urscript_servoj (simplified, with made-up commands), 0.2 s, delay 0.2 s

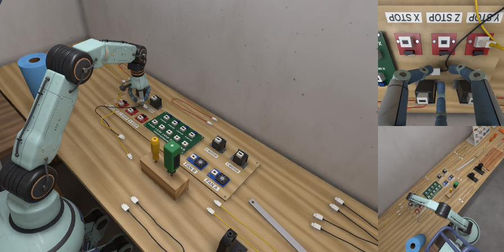R joints -17 27 77 -4 65 -41, 529 162 910, 1 0 -100, 50 87 0, 37, tips 0 -26 146, 23 13 147, -22 13 146. Torso joints 153. Base. Camera -55 -659 1679, 55 47 -69, 68 -73 4
servoj([-0.3022, 0.4668, 1.3501, -0.0687, 1.1301, -0.7196])
rq_move(189)
set_thumb([0.000, -0.026, 0.146])
set_index([0.023, 0.013, 0.147])
set_middle([-0.022, 0.013, 0.146])
set_torso([0.153])
set_base([0.000, 0.000, 0.0000])

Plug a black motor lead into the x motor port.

servoj([-0.2955, 0.4708, 1.3443, -0.0670, 1.1323, -0.7710])
set_middle([-0.022, 0.013, 0.147])
